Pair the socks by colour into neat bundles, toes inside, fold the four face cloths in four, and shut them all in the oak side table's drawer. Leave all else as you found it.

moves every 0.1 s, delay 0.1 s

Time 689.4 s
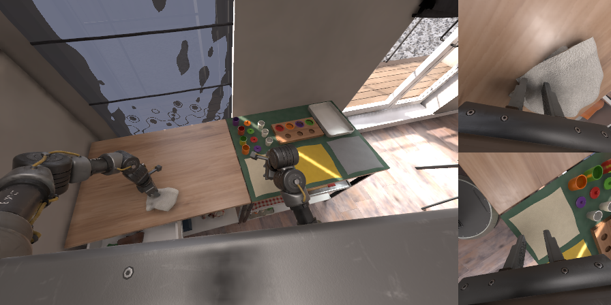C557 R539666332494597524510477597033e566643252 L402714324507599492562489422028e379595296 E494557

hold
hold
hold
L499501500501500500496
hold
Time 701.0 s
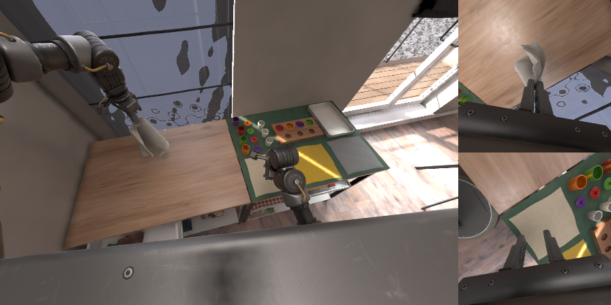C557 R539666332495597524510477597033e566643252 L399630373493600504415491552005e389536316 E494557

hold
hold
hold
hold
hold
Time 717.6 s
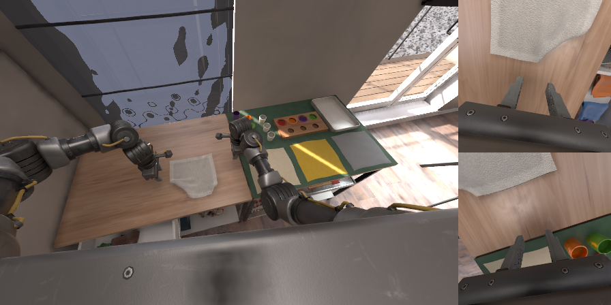C557 R503680362490599505486494599039e537629289 L417675332499600505516505401043e372584297 E494557

R488505502e497491514
Re503495511
R501499500e505495510
Re504494511
Re505493512
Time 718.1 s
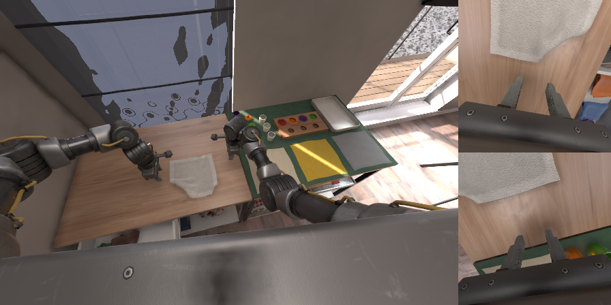C557 R499682363490600502483496598039e538625295 L417675332499600505516505401043e372584297 E494557

Re506492514
Re507491515
R500500501500500501503e508490517
R495503499499498501500e505487518
R485508498497496500500e498484518
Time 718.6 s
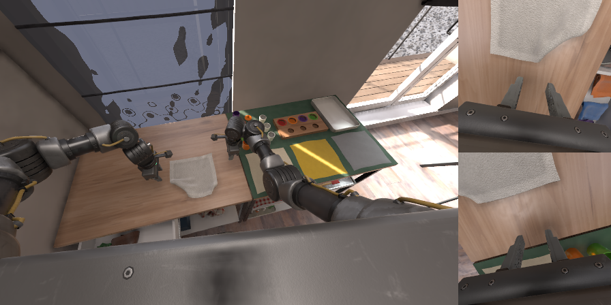C557 R499682363490599502483496598039e541620303 L417675332499600505516505401043e372584297 E494557

R477512496496496500500
R475513494497497500500
R475513491
R475513489
R476515485
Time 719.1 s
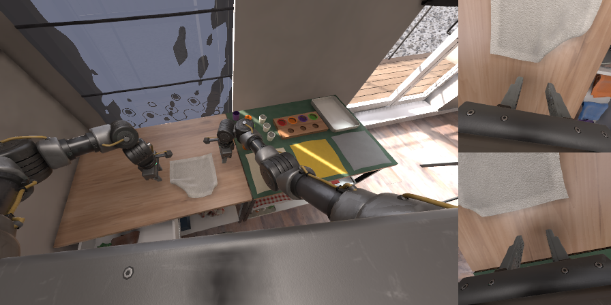C557 R487688360490599497478500598042e536615307 L417676332499600505516505401043e373584297 E494557

R476515482500499501500
R477515481
R480513482500500500500
R485510485
R490507488
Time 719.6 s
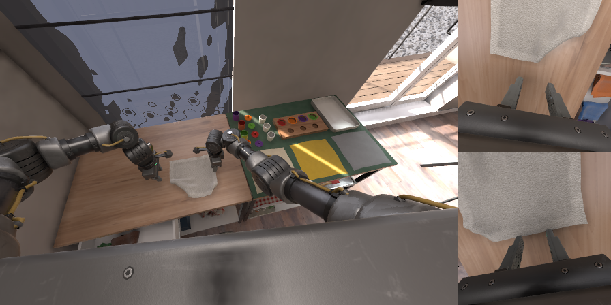C557 R476695351490599497477501597042e530616303 L417676332499600505516505401043e373584297 E494557

R494504493
hold
hold
hold
R500503500
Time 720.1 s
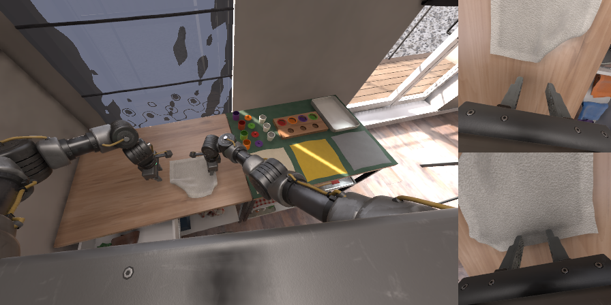C557 R474697349490599497477501597042e529617302 L417676332499600505516505401043e372584297 E494557

R500507500
R500510500
R500509500501500500500
R500506500
hold
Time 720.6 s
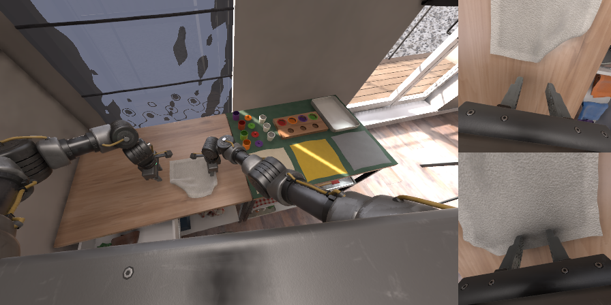C557 R474701349490599498478500597042e528616302 L417676332499600505516505401043e372584297 E494557

hold
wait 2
R500502500
hold
hold
R500499500500500500497
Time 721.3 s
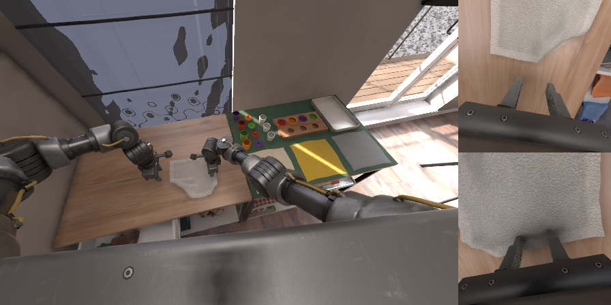C557 R474701349490599498478500597042e528616302 L417676332499600505516505401043e372584297 E494557

R500500500500500500496
R500500500500500500509
hold
hold
R501501499
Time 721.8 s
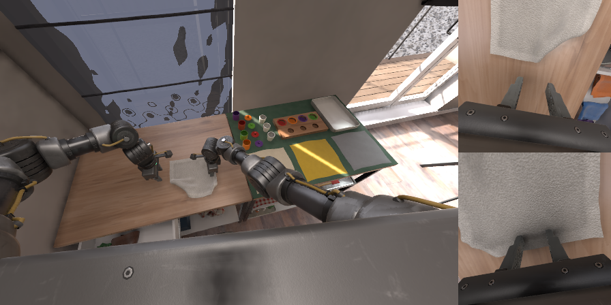C557 R473701349490599498478500597041e527615302 L417676332499600505516505401043e372584297 E494557

hold
R500501500
R500501500
hold
hold
hold
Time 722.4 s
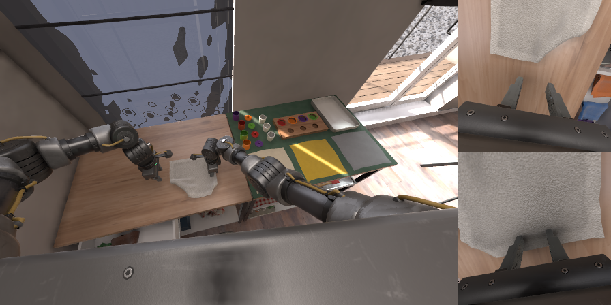C557 R474702349490599498478500597041e527616302 L417676332499600505516505401043e372584297 E494557

R500500500500500500496
hold
hold
hold
R500500500500500500497
hold
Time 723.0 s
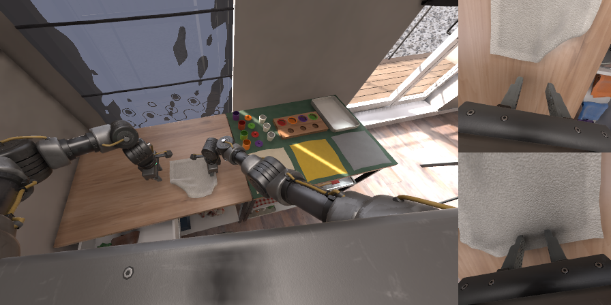C557 R474702349490599498478500597034e527616302 L417675332499600505516505401043e372584297 E494557

R500501500500500500497
hold
hold
R501500500500500500496
hold
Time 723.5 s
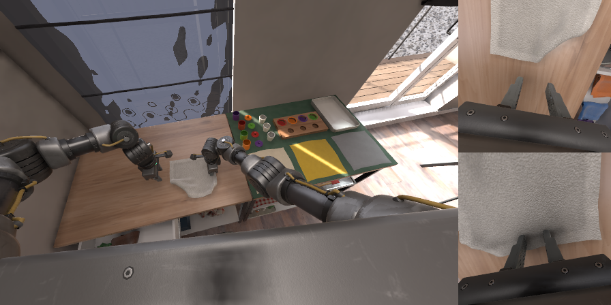C557 R473702349490599498478500597028e527615302 L417675332499600505516505401043e372584297 E494557

hold
hold
R500500500500500500497
hold
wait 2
R500500500500500501496
